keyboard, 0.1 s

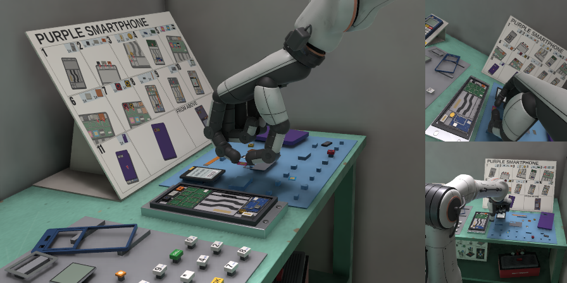R 35 285 773, -9 99 -10, -84 -2 54, 0, tips 24 51 154, 26 82 157, 9 62 102, -14 58 90, -30 56 82. Base. Camera 1098, -2 30 95, 100 5 0

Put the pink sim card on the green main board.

> a17 f1 s13 e1
